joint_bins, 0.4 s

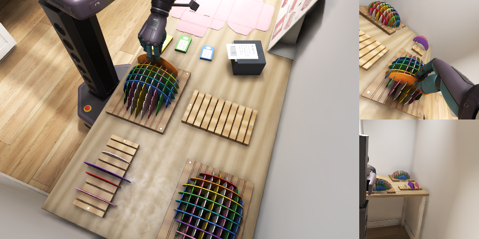R joints -20 35 -4 125 115 -47 -27, 413 -42 126, 4 -13 -99, 20 -97 13, 0, tips 15 40 124, 24 52 125, 6 52 124, -10 43 56, -22 42 51. Torso joints 742. Base. Camera 778 -460 754, -23 38 -90, 82 57 3

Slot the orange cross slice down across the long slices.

128 128 128 128 128 128 128 0 127 121 132 129 132 130 128 131 129 128 128 128 128 128 128 128 128 128 128
